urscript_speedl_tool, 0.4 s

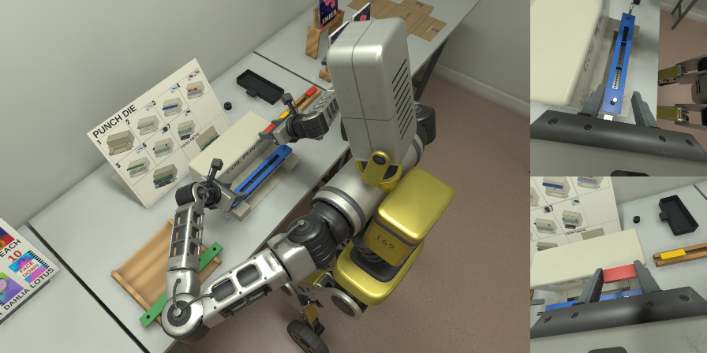R 9 867 756, -58 65 50, 64 -1 77, 53. L -94 929 569, 44 72 53, 77 0 -64, 48. Base. Camera 1863, 0 83 55, 100 0 0

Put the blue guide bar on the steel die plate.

speedl(in_tool([-0.085, -0.210, 0.004, 0.02, 0.02, 0.01]), a=5) # right
rq_move(155) # right
speedl(in_tool([-0.180, 0.027, -0.167, 0.00, 0.03, 0.00]), a=5) # left
rq_move(152) # left
set_base([0.000, 0.000, 0.000])
